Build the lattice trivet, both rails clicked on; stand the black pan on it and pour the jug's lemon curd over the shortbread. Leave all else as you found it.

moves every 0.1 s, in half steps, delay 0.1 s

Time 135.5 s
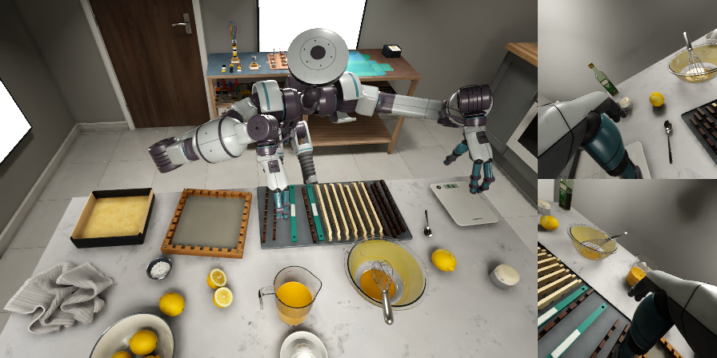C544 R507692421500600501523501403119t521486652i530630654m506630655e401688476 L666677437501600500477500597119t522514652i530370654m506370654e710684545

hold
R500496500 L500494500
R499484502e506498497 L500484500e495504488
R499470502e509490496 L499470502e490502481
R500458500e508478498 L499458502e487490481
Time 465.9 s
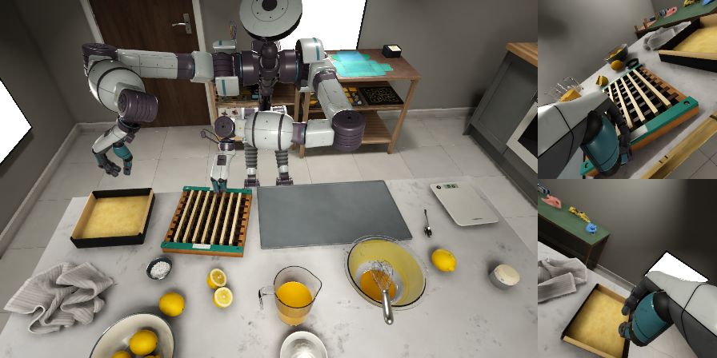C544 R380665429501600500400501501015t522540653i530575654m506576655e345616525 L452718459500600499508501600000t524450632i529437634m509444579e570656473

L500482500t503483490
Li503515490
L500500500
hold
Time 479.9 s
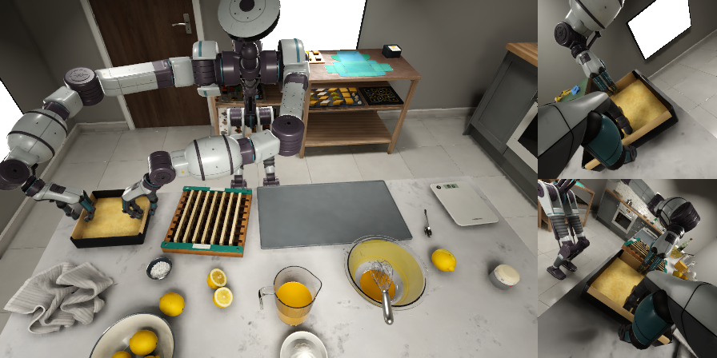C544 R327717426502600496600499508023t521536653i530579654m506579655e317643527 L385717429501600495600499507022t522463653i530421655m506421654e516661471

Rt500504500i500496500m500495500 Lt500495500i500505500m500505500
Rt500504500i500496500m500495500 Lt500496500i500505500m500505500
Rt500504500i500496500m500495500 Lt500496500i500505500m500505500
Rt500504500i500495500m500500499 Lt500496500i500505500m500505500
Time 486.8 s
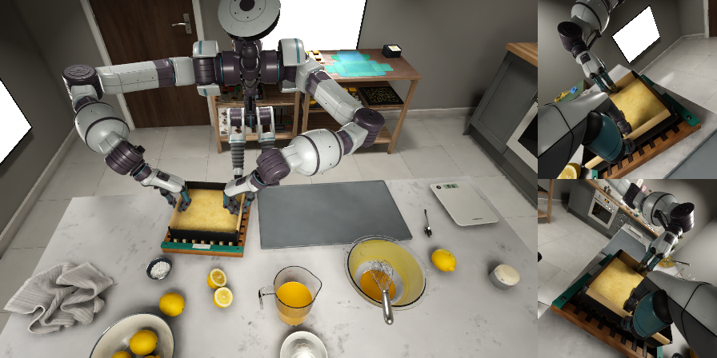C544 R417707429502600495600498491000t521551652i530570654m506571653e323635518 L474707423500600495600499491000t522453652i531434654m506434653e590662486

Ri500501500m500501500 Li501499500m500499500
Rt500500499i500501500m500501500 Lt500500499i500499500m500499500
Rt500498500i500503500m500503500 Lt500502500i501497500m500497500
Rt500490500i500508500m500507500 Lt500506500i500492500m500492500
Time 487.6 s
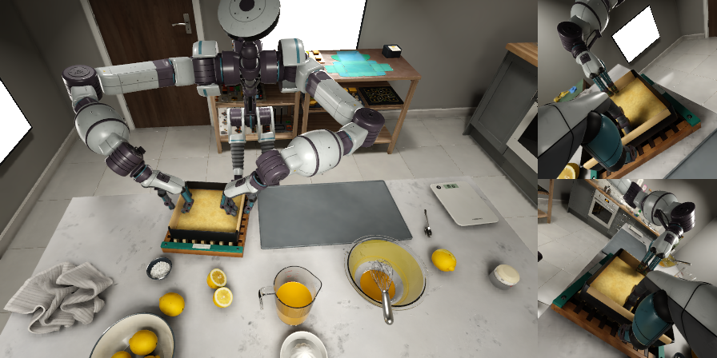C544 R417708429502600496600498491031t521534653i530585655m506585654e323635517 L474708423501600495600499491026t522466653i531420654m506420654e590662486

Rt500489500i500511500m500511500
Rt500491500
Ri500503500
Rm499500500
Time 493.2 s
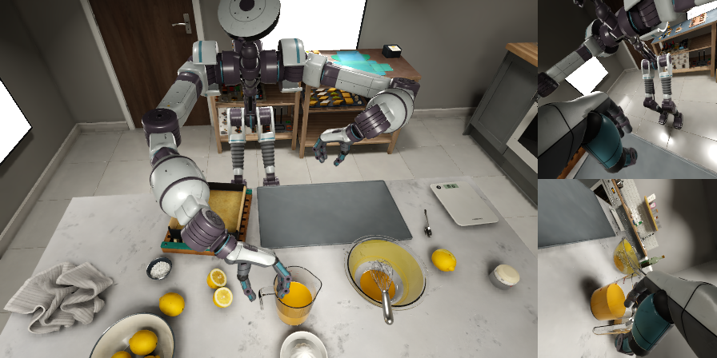C544 R497699343519585452598487516057t521520653i530597655m506597655e410648460 L558684465500600500582500442031t521468653i530417655m506417654e638654535

hold
Rt500501500
Rt500504500m500496500
Rt500505500m500495500
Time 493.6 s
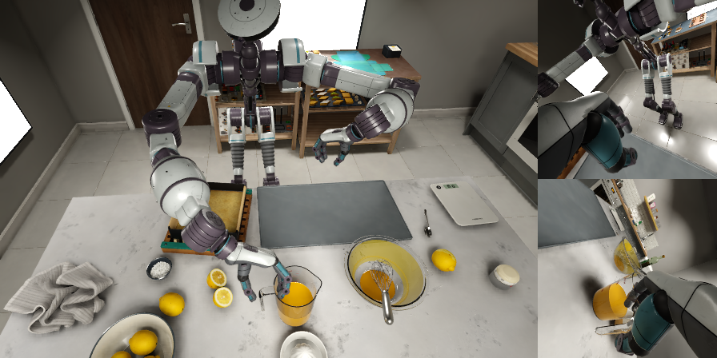C544 R497700343519586452598487516057t521520653i530597655m506597655e410648460 L558684465500600500582500442031t521468653i530417655m506417654e638654535

Rt500505500m500495500
Rt500504500m500500499
Rt500504500m500502500
Rt500504500
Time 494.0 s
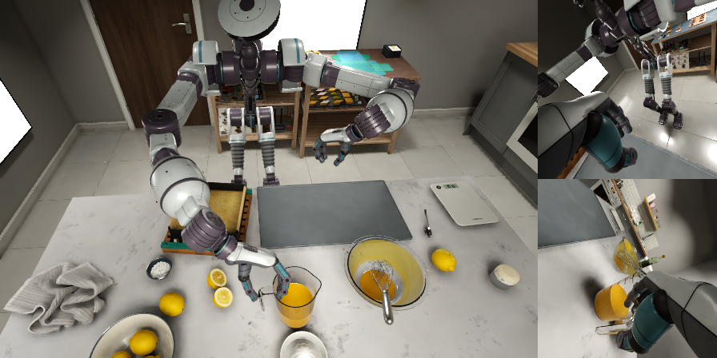C544 R497700343519586452598487516049t521525653i530597655m506592655e410648460 L558684465500600500582500442031t521468653i530417655m506417654e638654535

Rt500504500
Rt501506498i500494499m500497499
Rt502518495i500486498m500493498
Rt503529491i500478496m500489497
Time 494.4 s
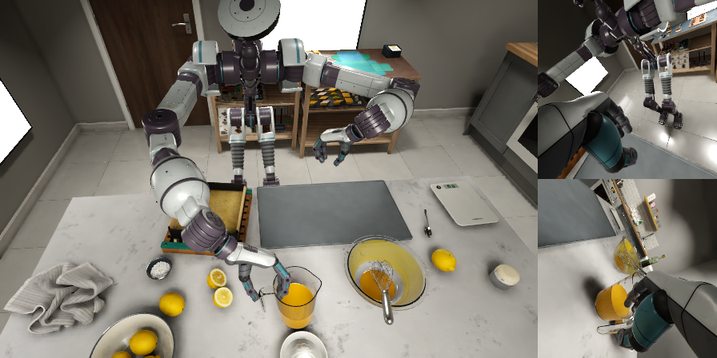C544 R497700343519586452598487516047t521529653i530596655m506594655e410648460 L558684465500600500582500442031t521468653i530417655m506417654e638654535

Rt503530491i500478496m500489497
Rt503531490m500488497
hold
hold
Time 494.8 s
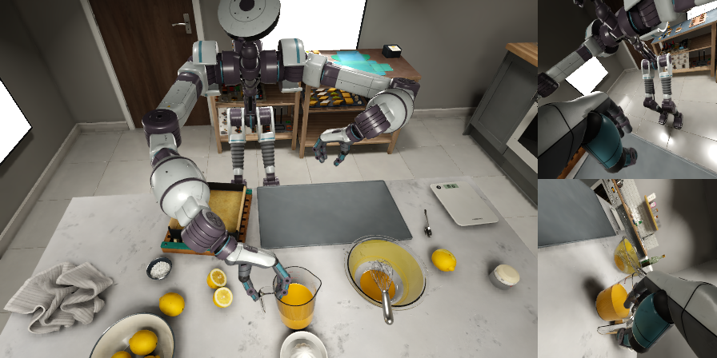C544 R497700343519585452598487516043t522530653i530594654m506592654e410648460 L558684465500600500582500442031t521468653i530417655m506417654e638654535

Ri500479495
hold
R499498502
R499496502
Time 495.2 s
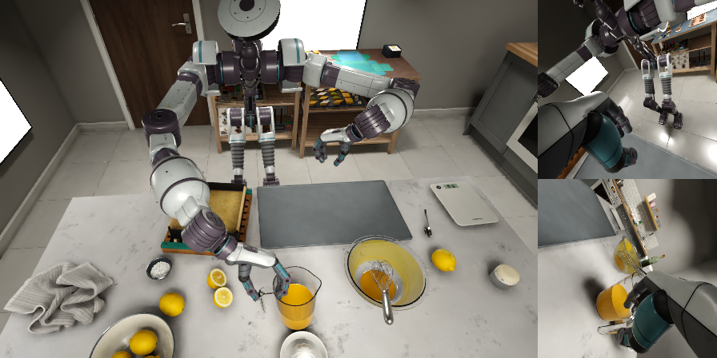C544 R497700343519585452598487516043t522530653i530594654m506592654e410648460 L558684465500600500582500442031t521468653i530417655m506417654e638654535

R499490502
R501484503
R501478503
R499474502
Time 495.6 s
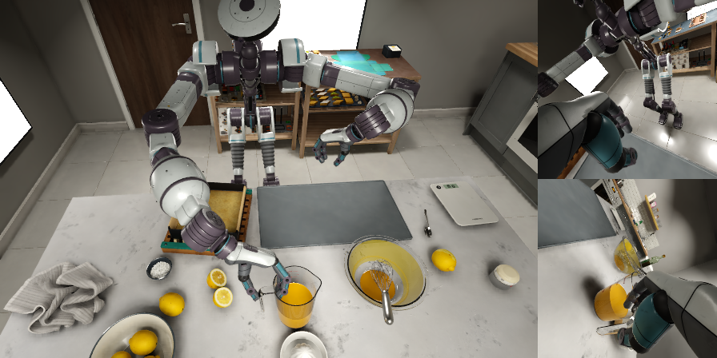C544 R497699343518586452598488516043t521530652i530593654m506593654e410647460 L558685465500600500582500442031t521468653i530417655m506417654e638654535

R499474502
R501476503
R501484503500500496500
R499490502
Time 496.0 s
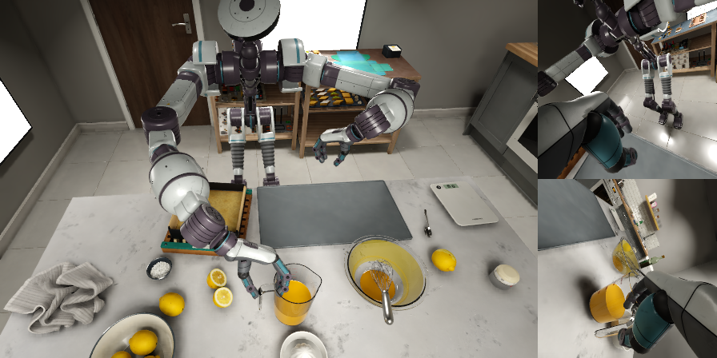C544 R497695343518586452598488516043t520530652i530592654m506594655e410645460 L558684465500600500582500442031t521468653i530417655m506417654e638654535

hold
R499494502500500496500
hold
R499490502500500496500
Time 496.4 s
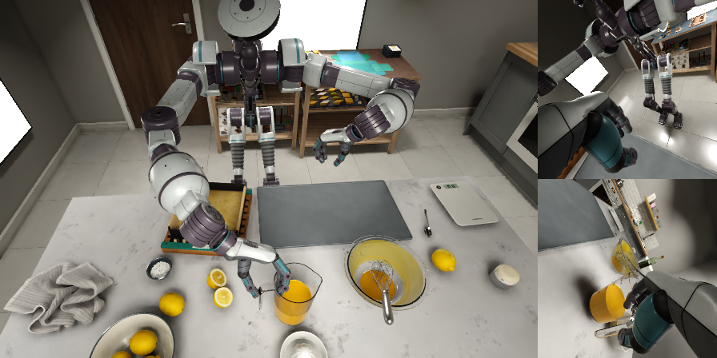C544 R497694343519586452598488516043t520530652i530592654m506594655e410645460 L558685465500600500582500442031t521468653i530417655m506417654e638654535

R499484502t506531491i499481496m500486496
R498472503
R497458505500500496500
R487446511e481470501
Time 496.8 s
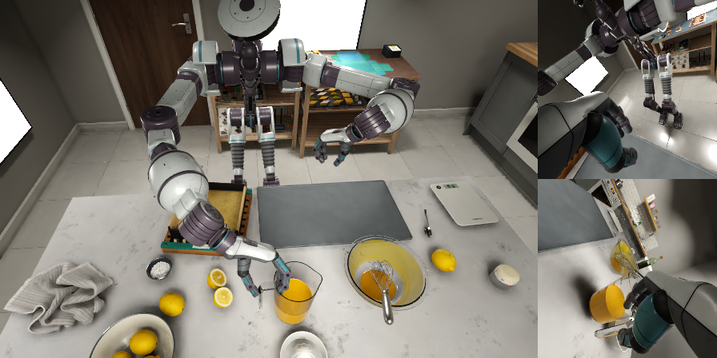C544 R497692343519586452598487516043t520530653i530592654m507594655e410644460 L558685465500600500582500442031t521468653i530417655m506417654e638654535

R476442519500498496500e465464505
R459438528501498494500e442466509
R444444538503496495500e422476516
R430440543503496495500 Le501502498
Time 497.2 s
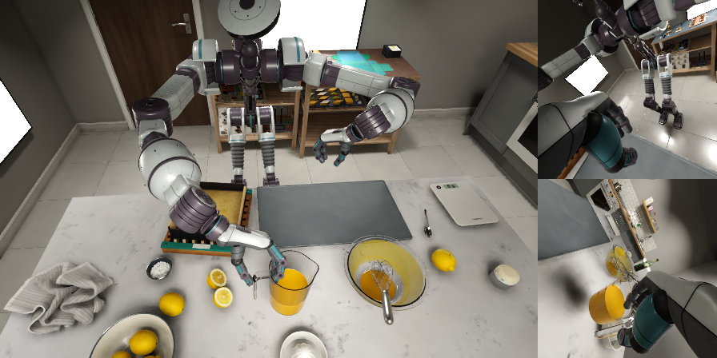C544 R492681347520586452598487517043t521530653i530592654m507594655e402637462 L558685465500600500582501442031t521468653i530417655m506417654e637653535

R422440550503496495500t506532491
R419434551504496493500
R420440553506494494500
R420452553506494494500e422484537 Le500502500
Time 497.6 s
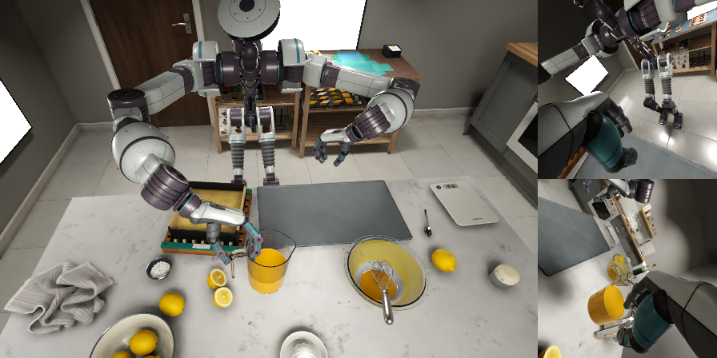C544 R477669356522586454597485519043t521530653i530592654m507594655e383631468 L558684465500600500582500442031t521468653i530417655m506417654e638653535

R421464552506494494500
R421474552504496497500
R422482553503496502500
R426482555502496508500e442480538
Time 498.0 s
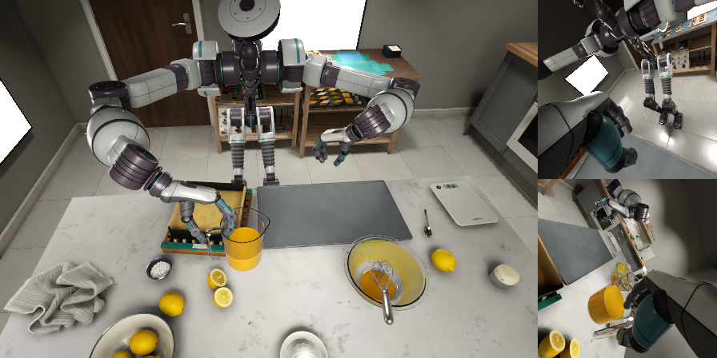C544 R460662367525587457596484522043t522530653i530592654m507594655e366629477 L558685465500600500582500442031t521468653i530417655m506417654e638654535

R432480556501496514500 Le500498500
R436478556499496518500e453470538
R437472554498494520500
R435486558500496521500
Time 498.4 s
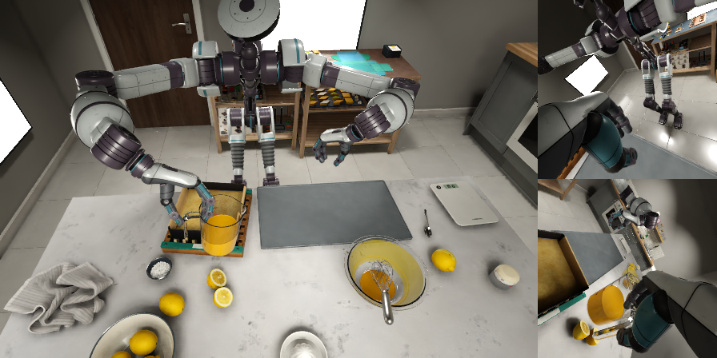C544 R445658378516589457597495525043t522529653i530592654m507594655e354623486 L558684465500600500582500442031t521468653i530417655m506417654e638653535

R436482556497496521500
R440478558497496521500e462470543
R441480561497496521500
R442478562494496522500
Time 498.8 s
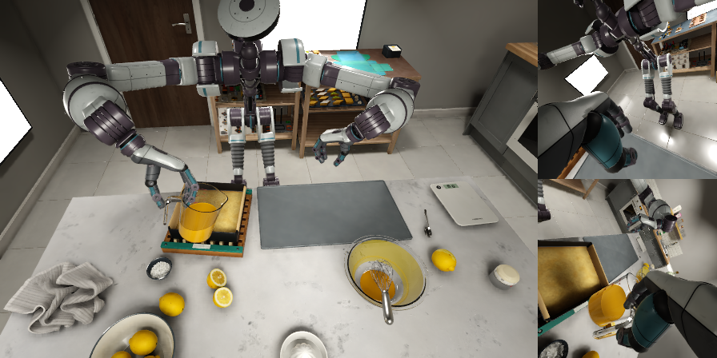C544 R431656390502589455595512528043t523530653i530592654m507594655e345618495 L558685465500600500582500442031t521468653i530417655m506417654e638654535

R441482561494496522500
R442484559495496520500e466484545
R444486558497496521500
R451486555495498520500
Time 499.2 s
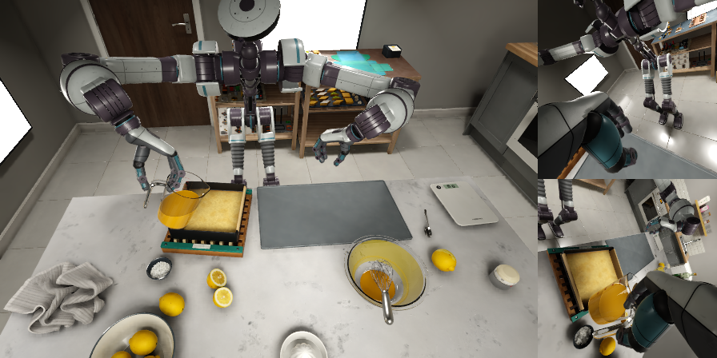C544 R418653403489586450591529530043t523530653i529592654m507594655e336615506 L558684465500600500582500442031t521468653i530417655m506417654e638654535

R458488545496498516500
R470490533498498512500
R480494523501498507500
R490496513500500504500t502532490
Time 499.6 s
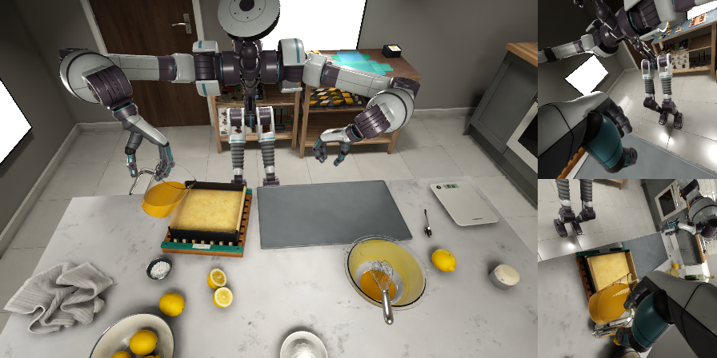C544 R408651412479582447586542530043t524530653i529592654m507594655e330615513 L558684465500600500582500442031t521468653i530417655m506417654e638654535

R497498505
hold
R502500501
hold
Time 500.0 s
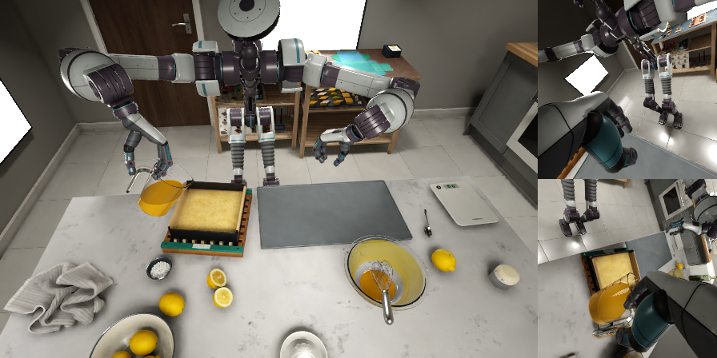C544 R407651414477581447585544530043t523530653i529592654m507594655e330615514 L558685465500600500582500442031t521468653i530417655m506417654e638654535

R499498502502500501500
hold
hold
Rt501531490m499485495
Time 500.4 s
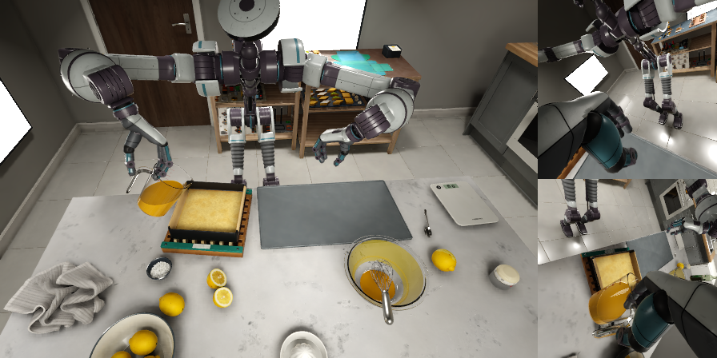C544 R407652414476581447584544530043t523530653i529592654m507594655e330615514 L558684465500600500582500442031t521468653i530417655m506417654e638653535

hold
R503494504
hold
hold
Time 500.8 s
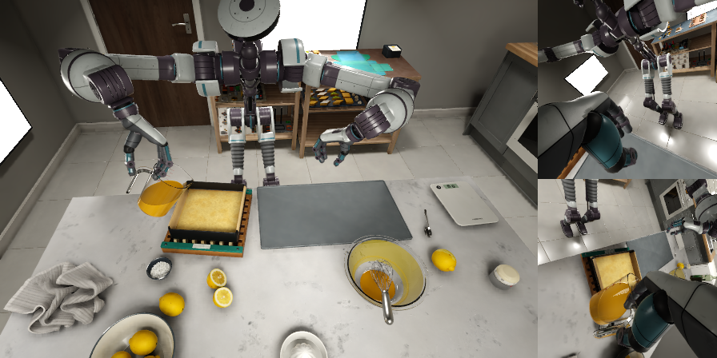C544 R407652414476582447584544530043t523530653i529592654m506593654e330615514 L558684465500600500582500442031t521468653i530417655m506417654e638654535

R503494504
R508494507498500503500
R515496511496500511500
R522498514497500517500e514496483
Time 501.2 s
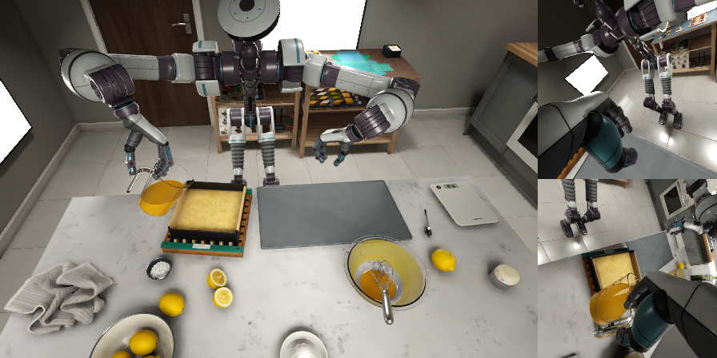C544 R407651414475581447584546530043t523530653i529592654m506593654e330615514 L558684465500600500582500442031t521468653i530417655m506417654e638654535

R527498517497502521500t500531490i501482496m500486496
R530502517494502522500
R528500516494502522500
R522502514496502519500
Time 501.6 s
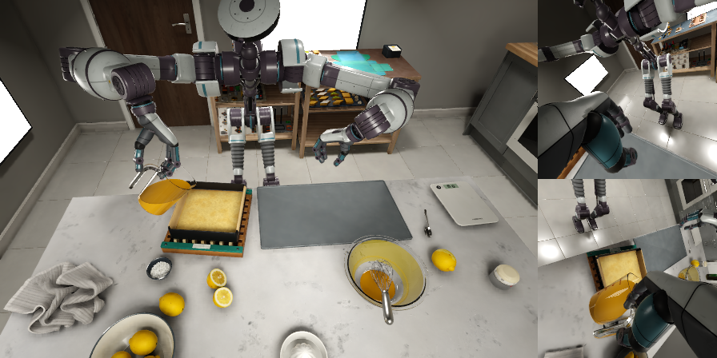C544 R412652417463575445576559528043t522530653i530592654m506594654e334613510 L558685465500600500582500442031t521468653i530417655m506417654e638654535

R517500510497500514500
R517500507495500513500
R517500507495500513500
R517502507497500514500
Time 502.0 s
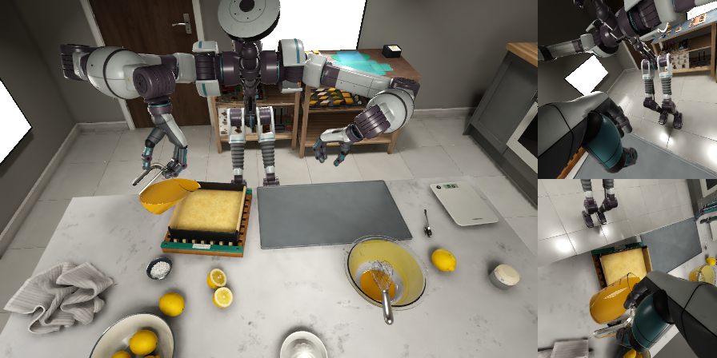C544 R415653419454568443568568525043t522530653i530592654m506594654e338609507 L558684465500600500582500442031t521468653i530417655m506417654e638654535

R518500508497500514500
R518500508495500513500
R519498506494500515500
R517500507496500516500e524478486
